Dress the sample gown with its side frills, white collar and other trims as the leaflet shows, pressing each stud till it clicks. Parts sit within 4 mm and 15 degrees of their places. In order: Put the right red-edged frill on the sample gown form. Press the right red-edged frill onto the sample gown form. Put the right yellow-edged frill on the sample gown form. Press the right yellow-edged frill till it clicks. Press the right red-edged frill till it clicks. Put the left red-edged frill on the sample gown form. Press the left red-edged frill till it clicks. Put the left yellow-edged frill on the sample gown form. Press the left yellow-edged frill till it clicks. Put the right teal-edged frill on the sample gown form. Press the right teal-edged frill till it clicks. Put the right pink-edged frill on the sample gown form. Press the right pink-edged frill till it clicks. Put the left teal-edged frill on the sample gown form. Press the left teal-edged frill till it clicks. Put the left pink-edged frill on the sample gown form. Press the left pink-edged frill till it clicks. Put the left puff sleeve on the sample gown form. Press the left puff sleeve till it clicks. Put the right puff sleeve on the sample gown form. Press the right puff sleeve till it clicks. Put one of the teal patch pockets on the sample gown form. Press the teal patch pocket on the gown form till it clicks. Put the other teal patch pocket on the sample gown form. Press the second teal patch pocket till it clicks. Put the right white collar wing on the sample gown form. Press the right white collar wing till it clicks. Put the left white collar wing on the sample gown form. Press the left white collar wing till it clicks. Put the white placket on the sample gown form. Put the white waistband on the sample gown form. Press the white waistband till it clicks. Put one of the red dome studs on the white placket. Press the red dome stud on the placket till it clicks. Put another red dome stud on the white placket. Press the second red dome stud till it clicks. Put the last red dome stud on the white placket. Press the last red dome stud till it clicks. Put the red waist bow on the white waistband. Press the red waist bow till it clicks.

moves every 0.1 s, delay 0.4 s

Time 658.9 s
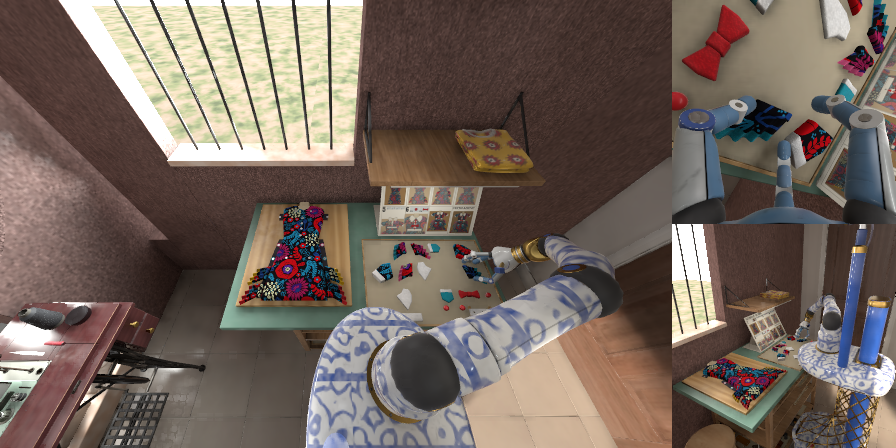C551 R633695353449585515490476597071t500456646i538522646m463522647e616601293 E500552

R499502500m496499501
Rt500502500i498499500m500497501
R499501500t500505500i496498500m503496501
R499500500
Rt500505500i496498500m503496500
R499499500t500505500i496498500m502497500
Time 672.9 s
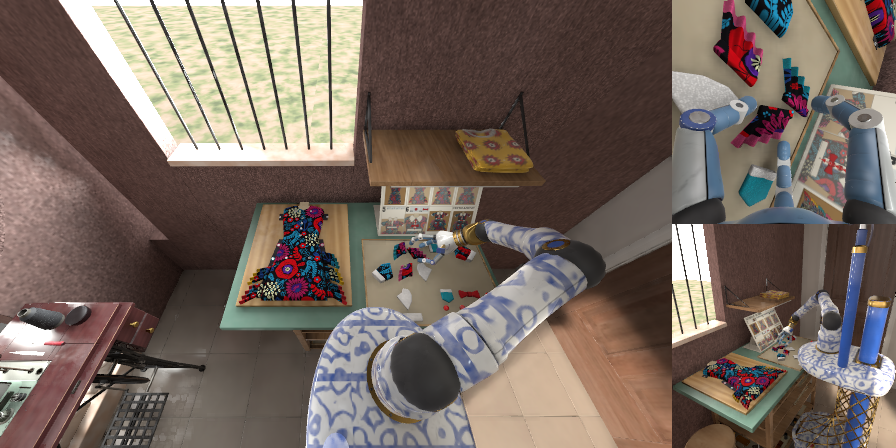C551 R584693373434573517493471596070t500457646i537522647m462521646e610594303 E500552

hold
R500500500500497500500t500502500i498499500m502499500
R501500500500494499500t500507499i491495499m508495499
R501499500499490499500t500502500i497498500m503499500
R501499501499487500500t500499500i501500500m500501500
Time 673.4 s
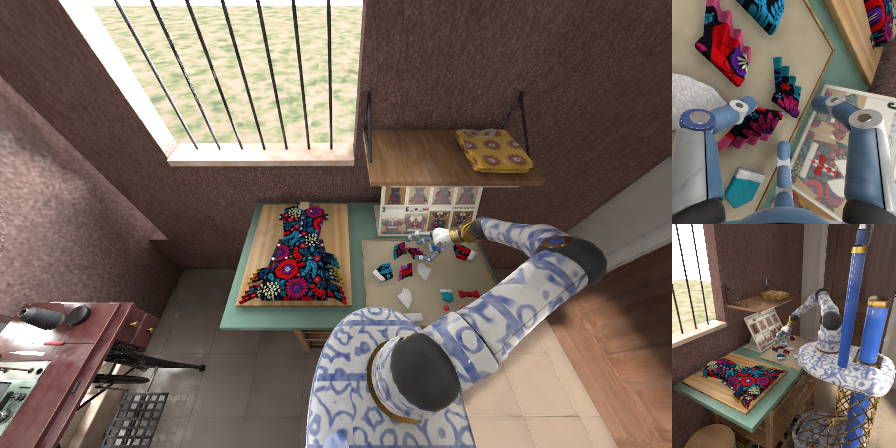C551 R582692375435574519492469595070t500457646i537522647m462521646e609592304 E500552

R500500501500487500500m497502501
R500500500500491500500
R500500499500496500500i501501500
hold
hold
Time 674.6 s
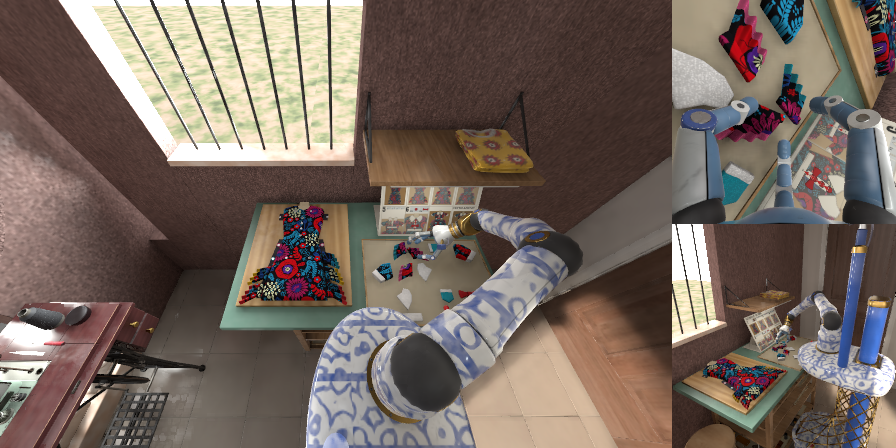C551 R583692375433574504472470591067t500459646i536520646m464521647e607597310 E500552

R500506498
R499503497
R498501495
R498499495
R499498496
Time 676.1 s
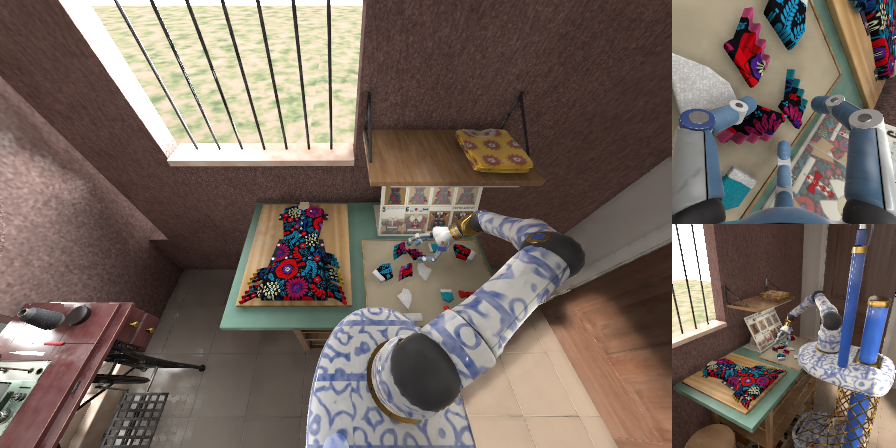C551 R582692373433574503471470591070t500457646i537521646m462522647e607596309 E500552

Rt500507499i491495498m509495498
Rt500502500i497498500m503498500
Ri501501501m499501501
Rm496502501
hold
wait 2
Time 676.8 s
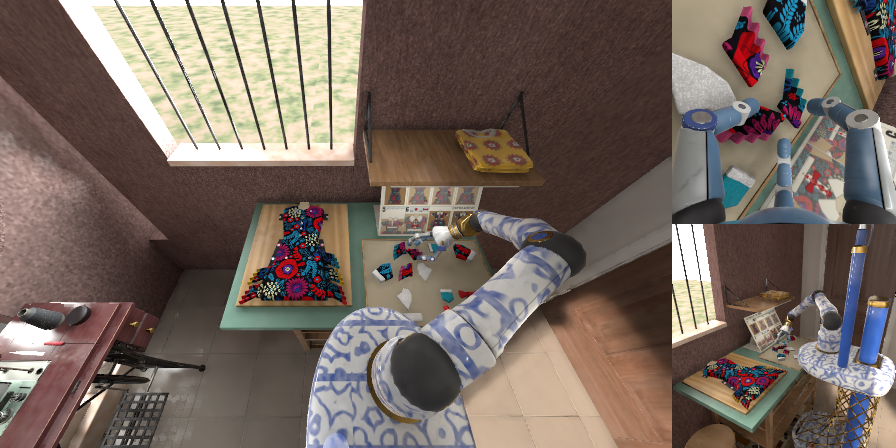C551 R582691373433574504471469591059t500461646i532518645m468519646e607596309 E500552

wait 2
R499505500500496499500
R499511501499493499500
R499512502499495499500
R500511501
R500509500
R500507500
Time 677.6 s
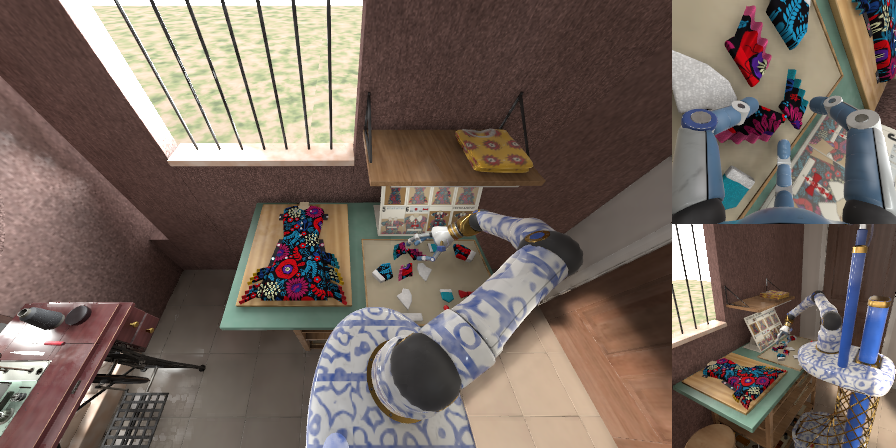C551 R582693374434575501467470590066t500459646i536521647m464520647e606596310 E500552

R500504500500499500500
R499503499
Rm497500501
Rt500499501m496500501
Rt500502501i497498500m500497501
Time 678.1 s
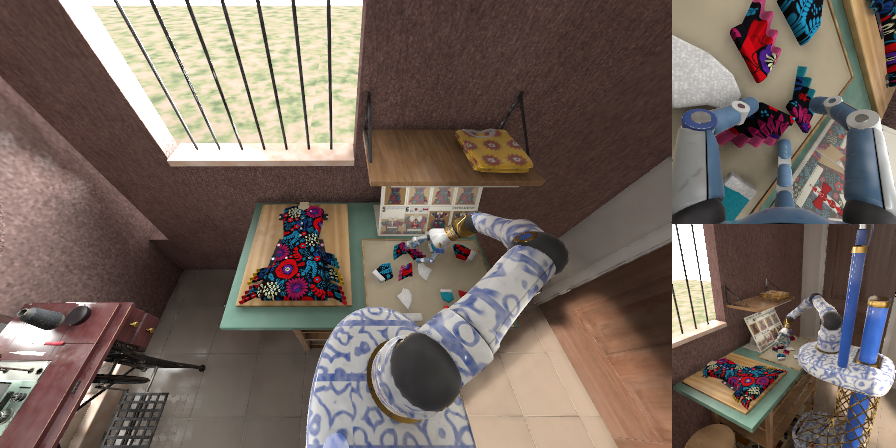C551 R582698374434575499465470589065t500459646i536521647m467521646e605601313 E500552

R499501499t500504501i495497500m502496501
R499500500t500505500m503496501
Rt500503499i496498499m502497500
Rm502497499
hold
hold
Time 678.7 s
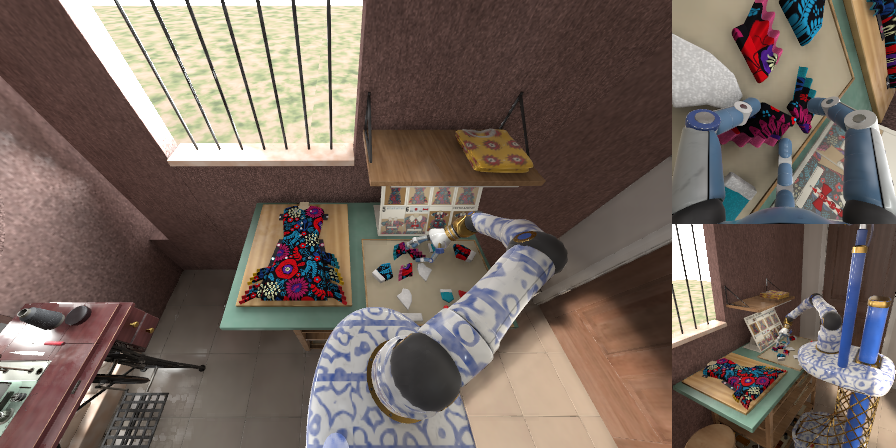C551 R582698374434575498464470588060t500462647i532519647m468520646e605601313 E500552

hold
R500498499
R500494499
R500490500
R500488500
R500489500
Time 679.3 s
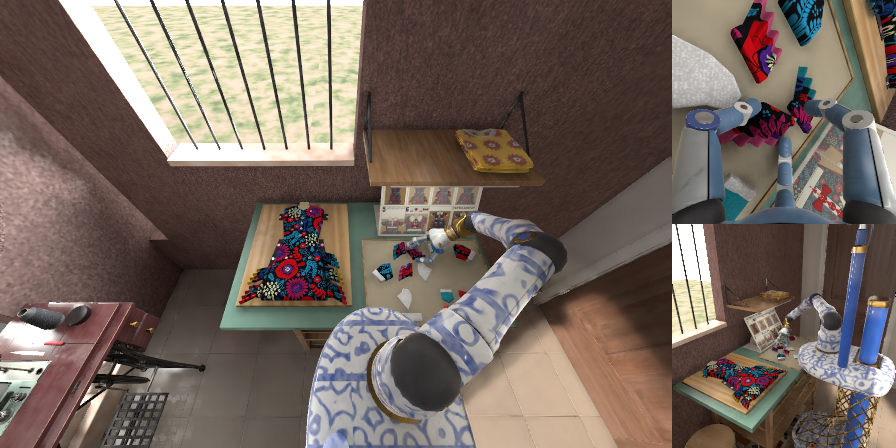C551 R582698374434575498464470588057t500462646i530517646m469520646e605601313 E500552

R500493500t500503500i499499500m503497500
hold
hold
hold
R493499501500501500500
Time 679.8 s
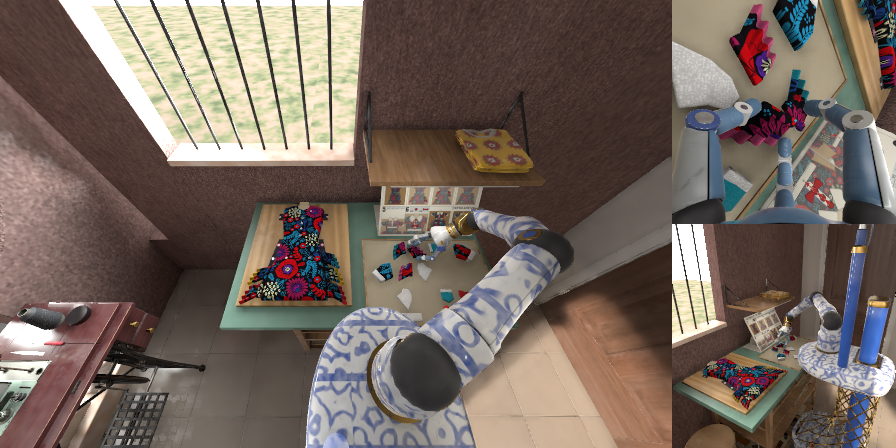C551 R582693374434575498464471589057t500462646i530517646m469520646e605598312 E500552

R484499502
R469498503499502500500
R455497505499503499500
R446497505499504499500
R441497506499504499500e488486509
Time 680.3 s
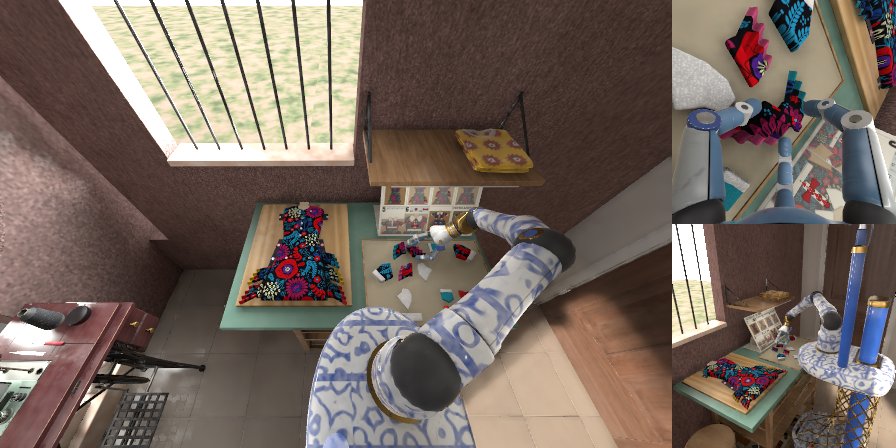C551 R580692374434575499465471589056t500463647i529517646m469520647e605597312 E500552

R441498506499505500500e487490511
R440498506499505500500
R440498505498505500500
R439498505498504500500
R439498505499504500500
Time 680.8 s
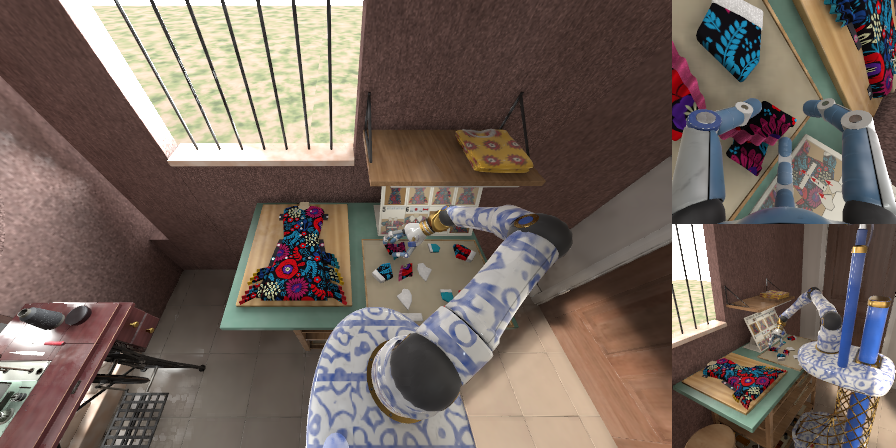C551 R554692377435576501469473591056t500463647i529517646m469520647e600590316 E500552

R440498505499504500500
R440497505499505500500
R441497506499505500500
R444497507499504501500
R450497507500503501500
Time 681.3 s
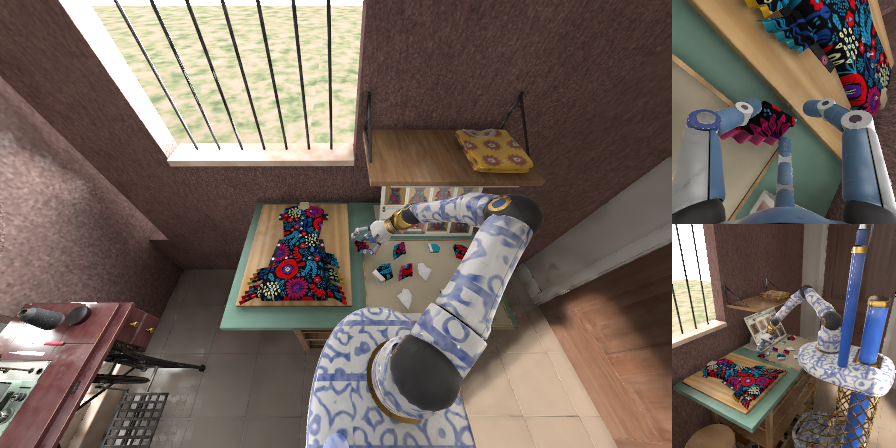C551 R526691380436576504476475594056t500463647i529517646m469520647e589586325 E500552

R463497506500502501500
R477498504
R490499502
R497499501
hold
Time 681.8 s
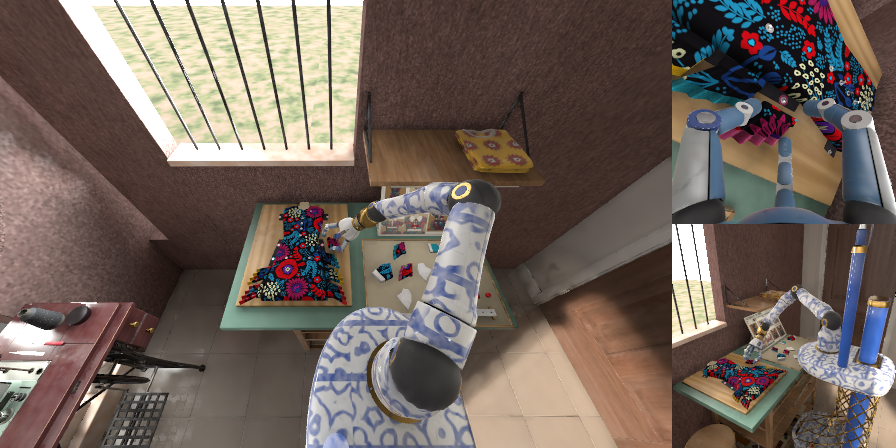C551 R497690383436576507483477596056t500463647i529517646m469520647e573585335 E500552

hold
hold
R498504500500498500500
R496509500499497500500
R497510501499497500500
R499507501500498500500
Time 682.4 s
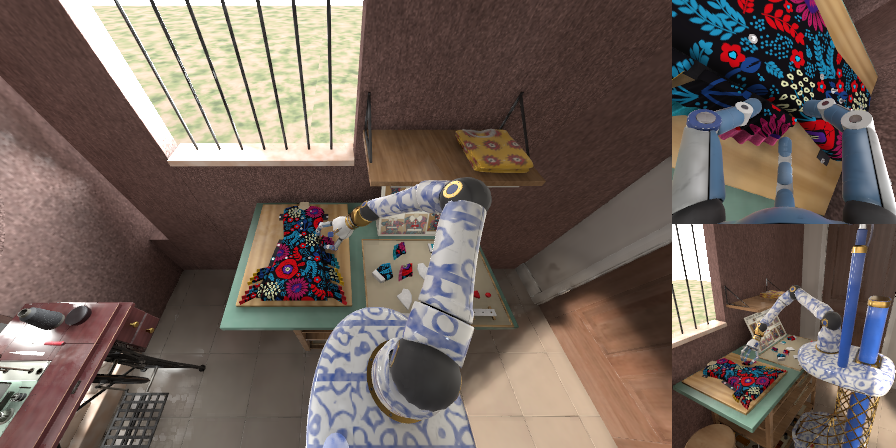C551 R490689385435576507484477596056t500463647i529517646m469520647e569585336 E500552

R499504500
hold
R500500500
hold
hold
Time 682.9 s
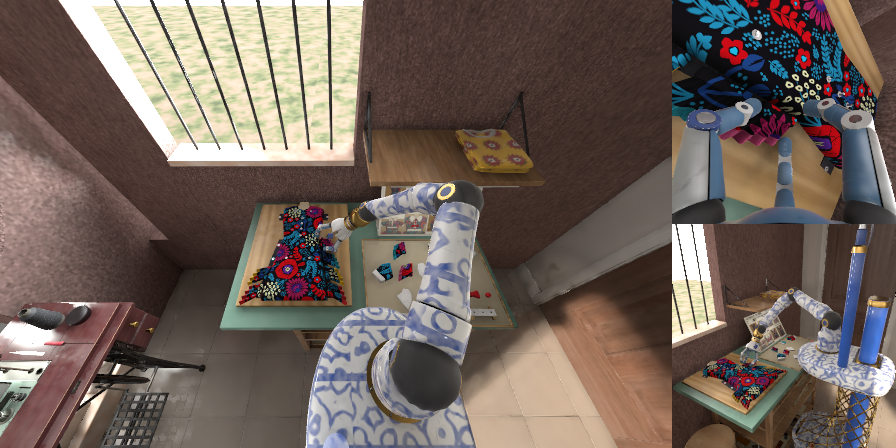C551 R489693385435576504480478595056t500463647i529517646m469520647e568588338 E500552

hold
Rt500501500m501499500
Rt500499500m501500500
Ri501501500m499500500
Rt500498500i502501500m498501500
Rt500498500i503502500m497501500
Rt500497500i503502500m497501500
Rt500497500i506503500m496501500
hold
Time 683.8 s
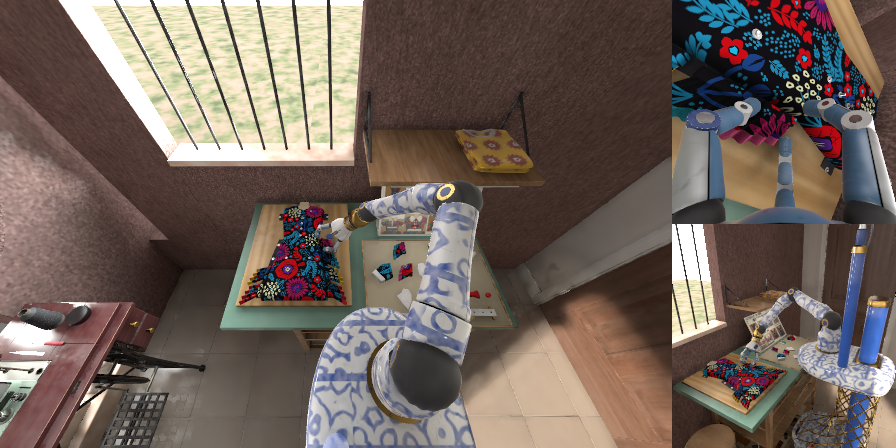C551 R489693385435576504480478595057t500461647i529517646m469520647e567589338 E500552

Rt500497500
hold
R500499499t500497500m499500500
R500498499t500496500i501501501
R500497499
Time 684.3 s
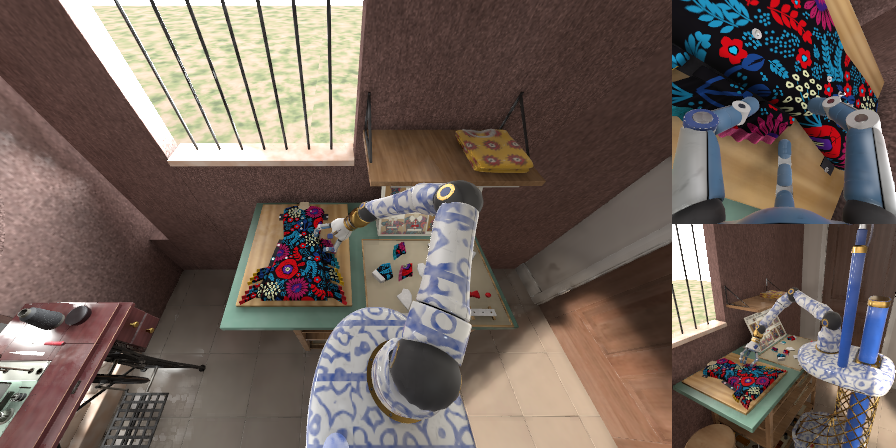C551 R489693385435576504480478595065t500459647i535520646m465521647e567589338 E500552

R500496500
R500495500
R500493500t500501500
R501494499499499495500
R503497498498499486500t500502500
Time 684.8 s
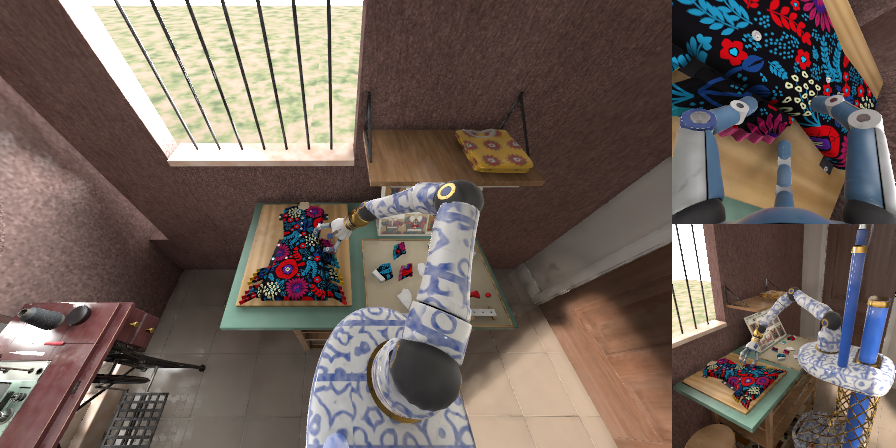C551 R489692385435576504480478595070t500457646i537521647m463522647e568588338 E500552

R504499497498499477500
R506499496498500471500
R507499496498500468500
R503502499499500499500
hold
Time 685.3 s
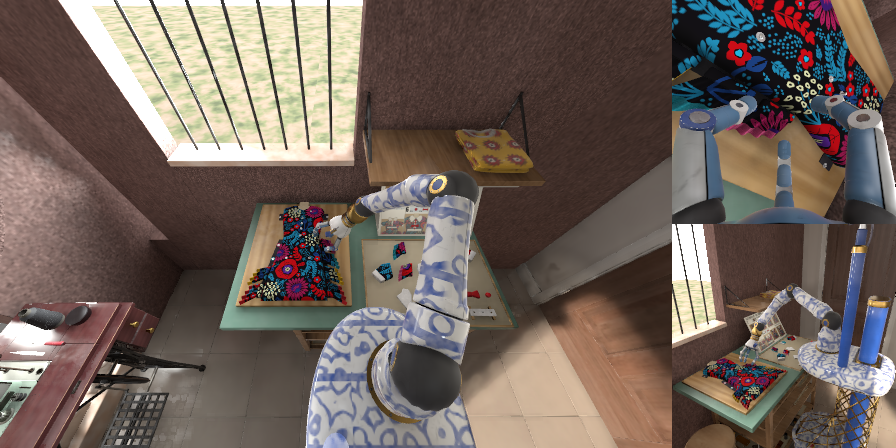C551 R490690384445583502477482596069t500457647i537521647m463522647e561581338 E500552

R501501500
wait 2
R500499499503500500500
R500499497505500500500
R500499493508500500500
R500498492510500500500
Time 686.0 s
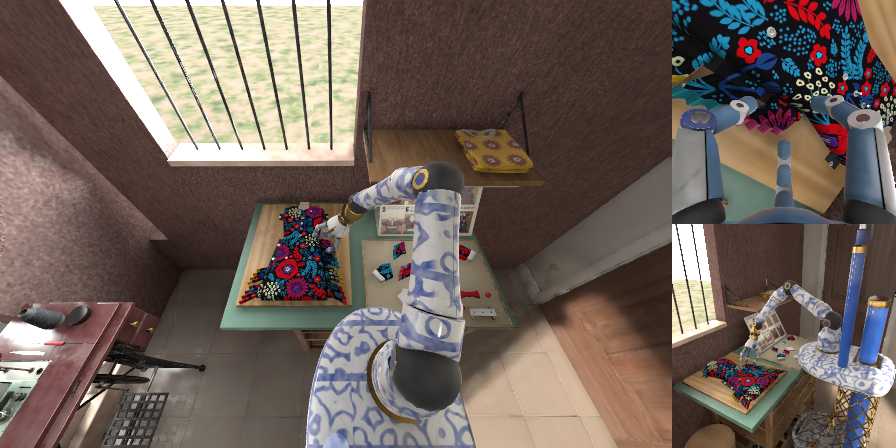C551 R491691383453588501475486596069t500457647i537521647m463521647e551575338 E500552

R500498492510500499500
R501498493508500498500
R501499495503500494500
R502499498498501489500
R503498501496502486500
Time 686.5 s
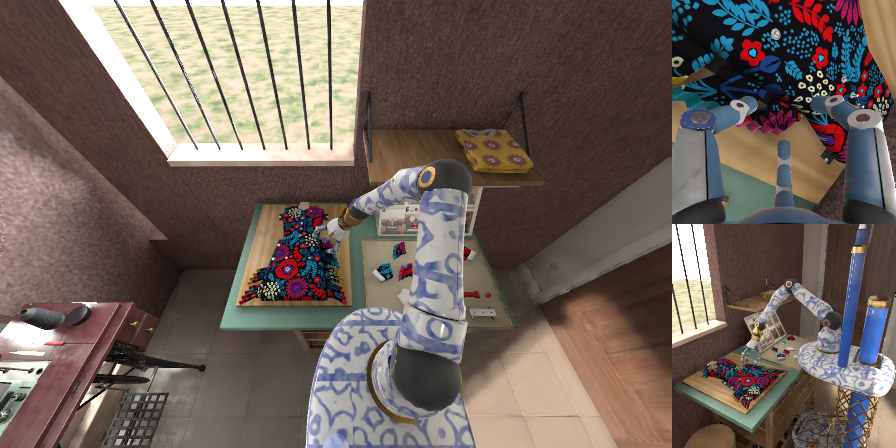C551 R491690381453588510474476593069t500457647i537521647m463521647e554573336 E500552

R503497502495502485500
R503498502494501485500
R503498502494501485500
R503499503494502484500
R504500504494502483500
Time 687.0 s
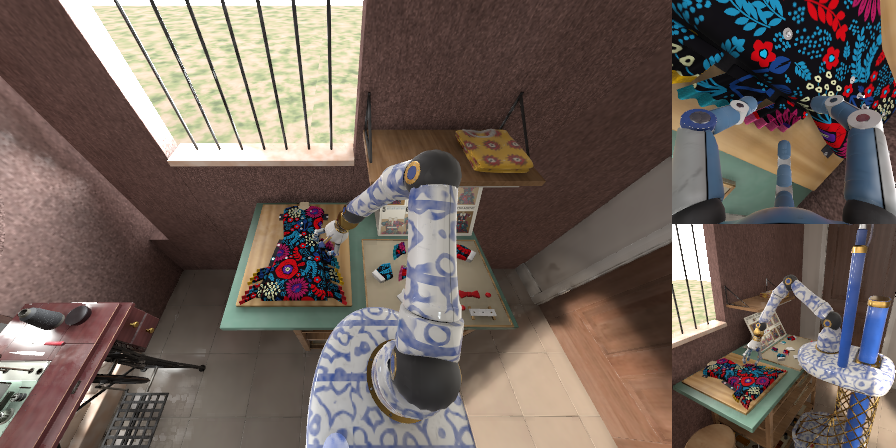C551 R493690379465593514472475593069t500457647i537521647m463522647e542565333 E500552

R504502504494502483500
R504502504495501484500
R503502503496501486500
R502501503497501489500
R501500502498501494500
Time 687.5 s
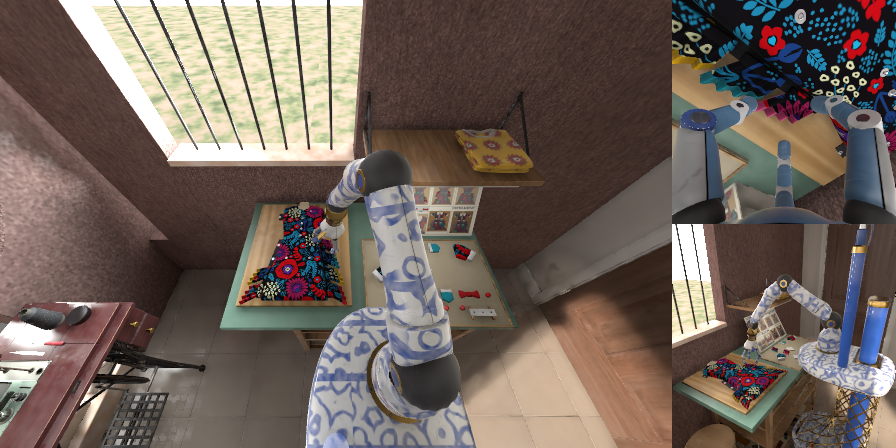C551 R495689381491599504470493595069t500457647i537521647m463522647e520564330 E500552

hold
hold
hold
hold
R501501500500500499500
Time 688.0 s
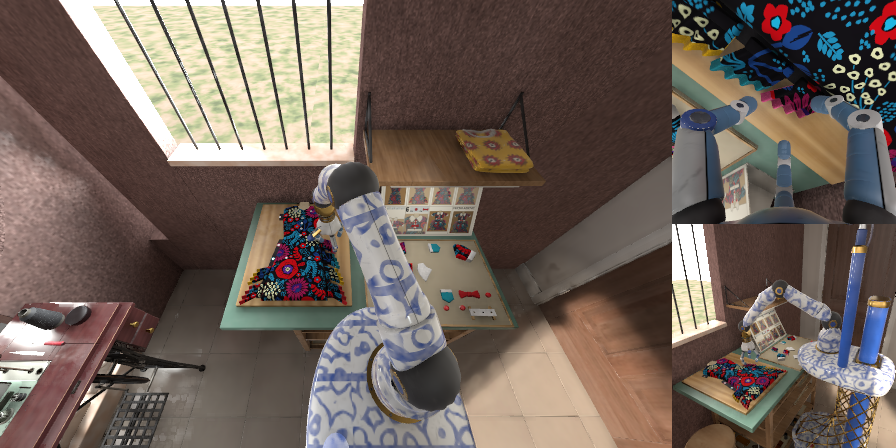C551 R497690382511599497472506596069t500457647i537521647m463521647e508570329 E500552

R501502500499500498500
R500504500
R500506500
R500508500
R500509500
R501512500
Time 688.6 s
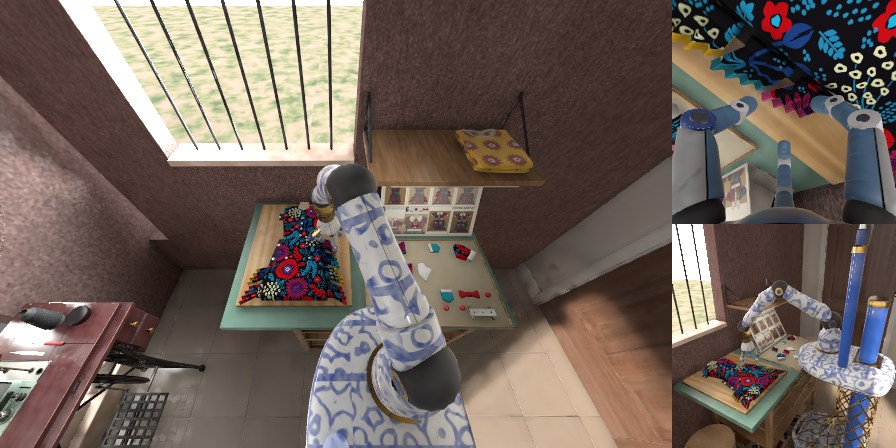C551 R497690382512599497472506596069t500457647i537521647m463521647e507571329 E500552

R502516499
R502515499i502502502
Ri503503503
Ri504504505
R504511498i505504506
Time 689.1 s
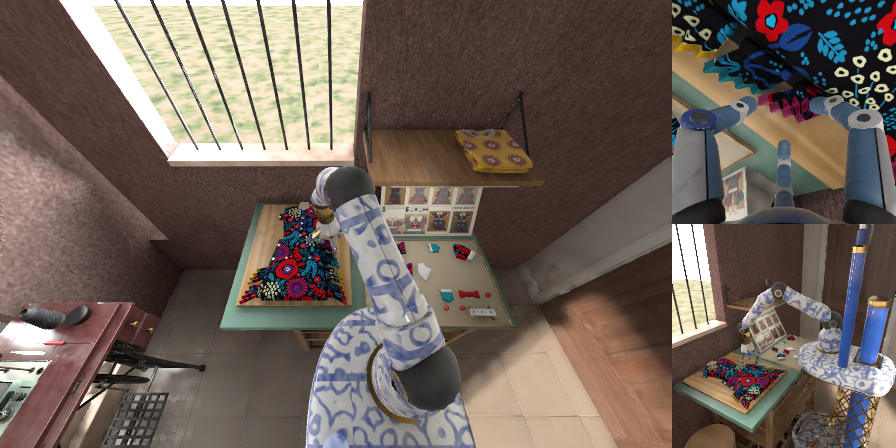C551 R497693383512599497472506596068t500457647i535520645m463521647e507573331 E500552

R504510498t500501500i503503505m501499500
R502505499499500498500i504503505
R501499499i504504505
R502494499
R504491499499500497500i504504503
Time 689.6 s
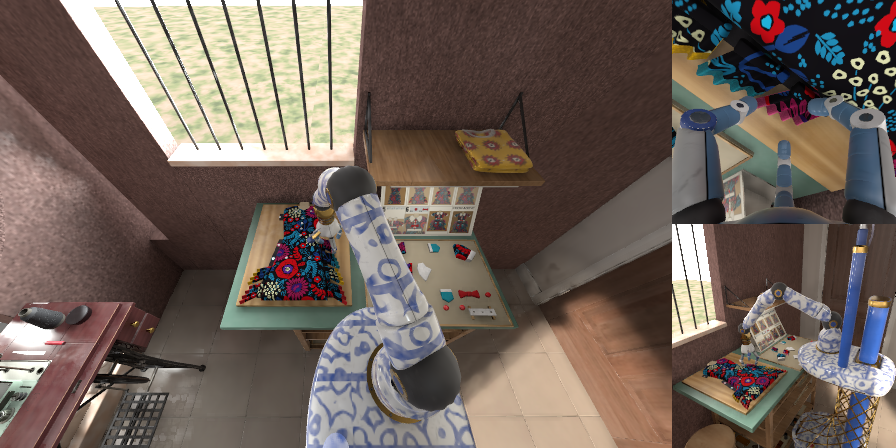C551 R496694383510600498472504596067t500457647i534519643m463521647e507573332 E500552

R512488501499499497500i502502501
R522485502499497497500i499499499
R532485503500494498500i498498498
R537486503500491498500
R531490502500492499500
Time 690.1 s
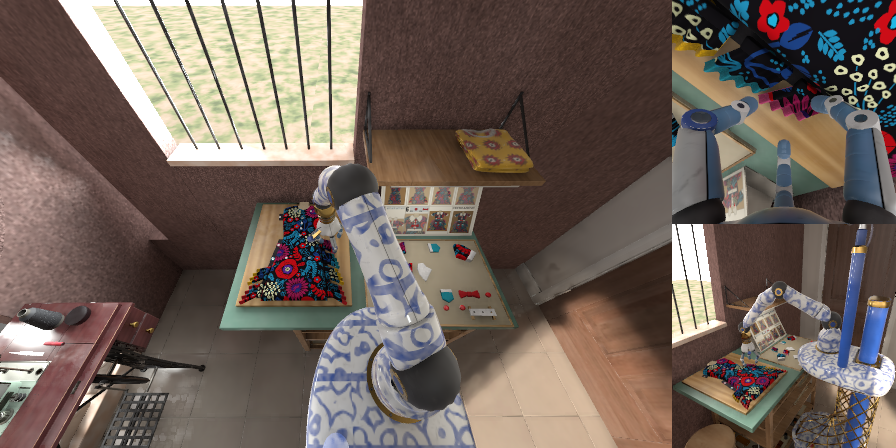C551 R497691382511599498472505596069t500458647i538522649m464521647e508571330 E500552

R521494502500494499500
R510497501
hold
hold
hold
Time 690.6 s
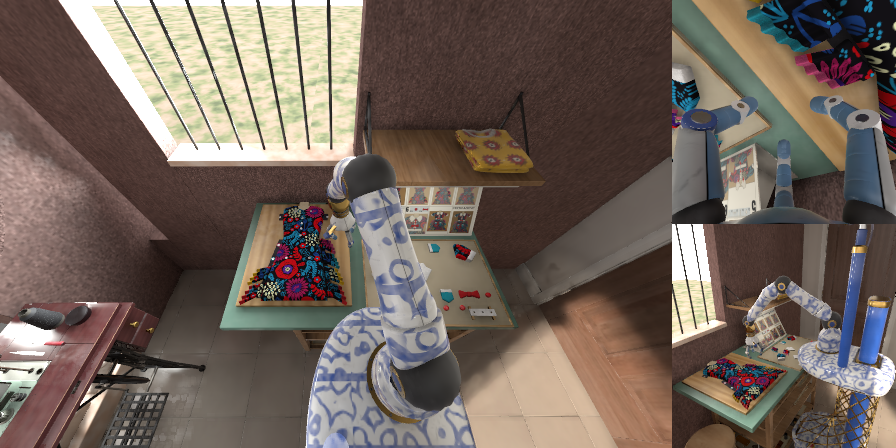C551 R512685383514599499462507592067t500458647i536521647m464521647e515565329 E500552

B500501500
B500505500
R500500500 B499511500
B498517500
B498523500
B498528500
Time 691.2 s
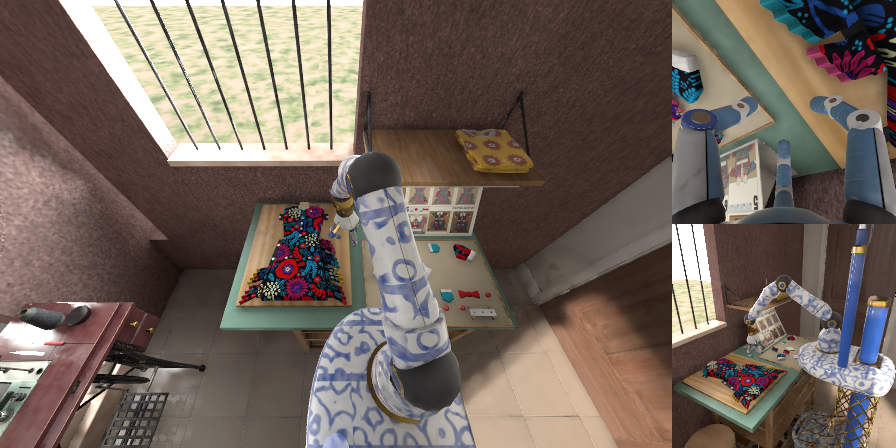C551 R515684384515599499459507591067t500458647i536521647m464521647e517564329 E500552

B498533500
B497538499
B497542499
B496546500
B496549500
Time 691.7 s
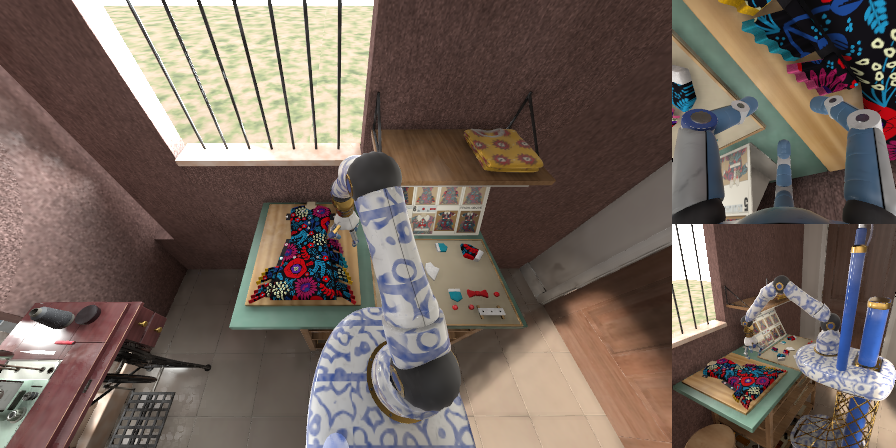C551 R515684384515599499459507591067t500458647i536521647m464521647e516564329 E500552

B496551500
B496553500
B496552500
B496553499
B496553499
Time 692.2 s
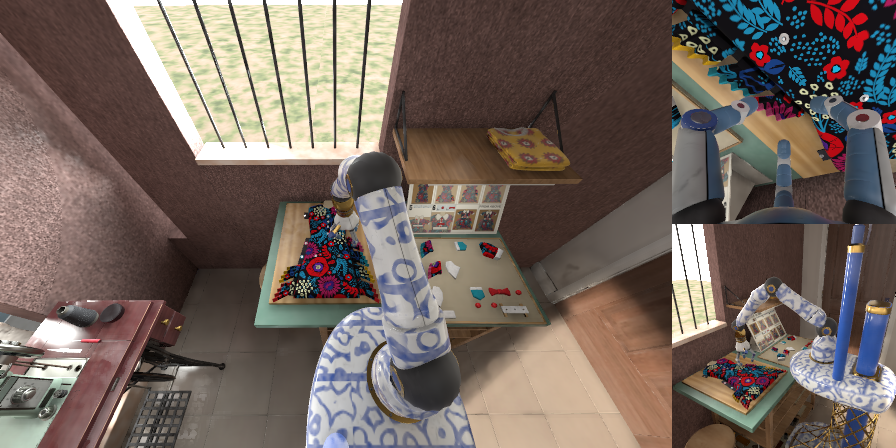C551 R515684384515599499459507591067t500458647i536521647m464521647e514564328 E500552

B496553500
B496550500
B496548500
B497544500
B497541500
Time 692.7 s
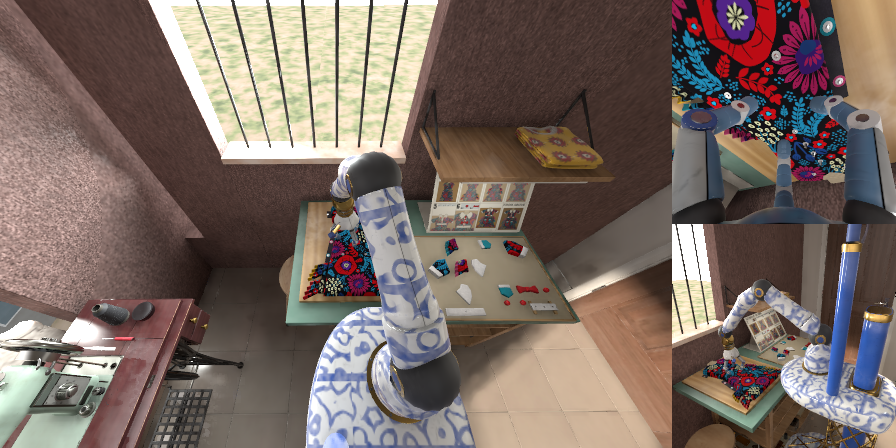C551 R515684384515599499459507591067t500458647i536521647m464521647e517564329 E500552

B497537499
B497532499
B498527500
B499522500
B499516500
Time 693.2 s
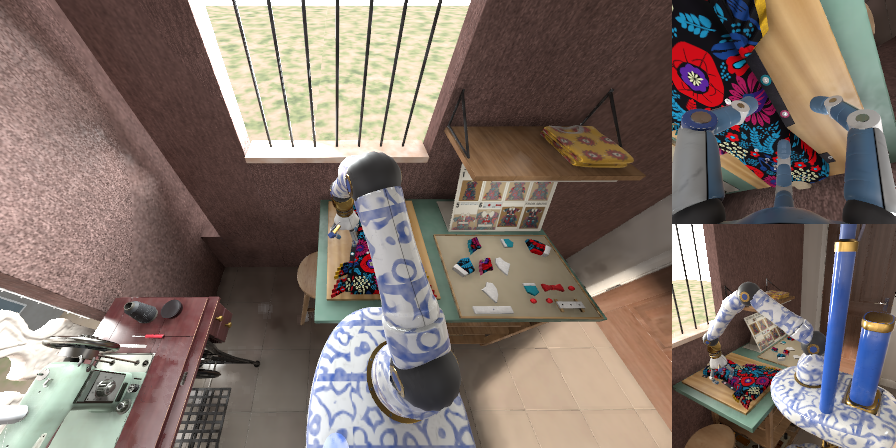C551 R515684384515599499459507591067t500458647i536521647m464521647e517564329 E500552

B499509500
hold
hold
hold
hold
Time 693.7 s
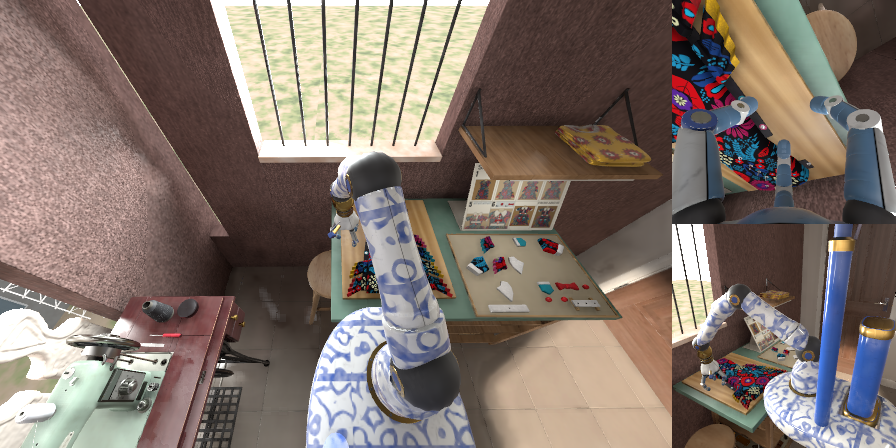C551 R515684384515599499459507591067t500458647i536521647m464521647e517564328 E500552

R508500500500498500500
R518500501500495499500
R534499501500490498500
R547499502500486497500
R559499502500483496500
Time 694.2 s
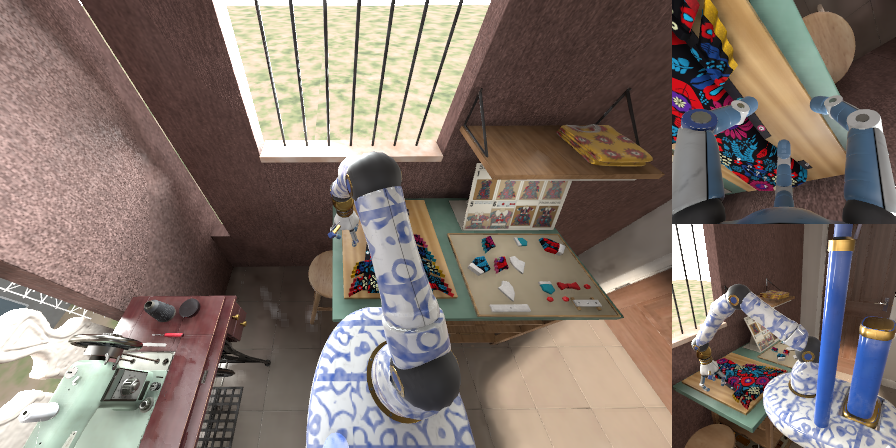C551 R515684384515599499459507591067t500458647i536521647m464521647e517564329 E500552

R564499503499481495500
R565500502499481495500
R565501502499481494500
R566501502499480494500
R566501502498479494500
